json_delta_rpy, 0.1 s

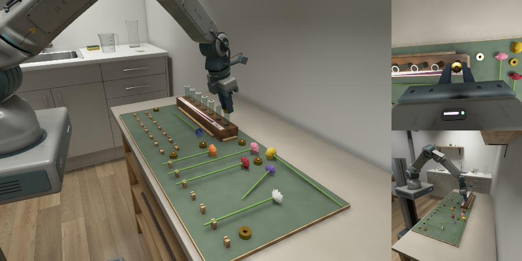R 682 91 941, 27 9 -96, 14 -99 -5, 25. Base. Camera 312 -679 1273, 28 85 -44, 95 -32 -2

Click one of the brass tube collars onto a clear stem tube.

{"arm": {"position": {"x": -0.1, "y": 0.1, "z": -3.5}, "rotation": {"roll": -0.3, "pitch": 0.0, "yaw": 0.1}, "grip": 0.00}}
